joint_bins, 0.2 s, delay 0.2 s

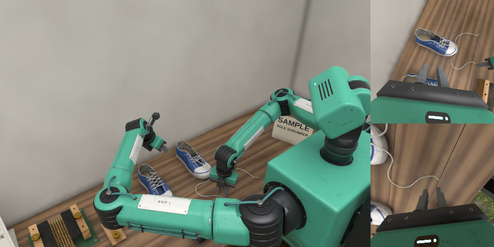R joints 82 14 -106 109 -105 73 157, 434 41 63, 1 4 -100, -86 -52 -3, 22. L joints 82 43 -84 85 -73 64 -44, 689 166 211, 10 -56 -82, -98 -18 0, 24. Torso joints 640. Base. Camera -200 650 1073, 67 -46 -59, -58 -81 -3

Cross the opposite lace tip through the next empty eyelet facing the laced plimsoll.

133 129 122 135 119 130 110 50 132 146 119 165 99 117 184 63 130 128 128 128
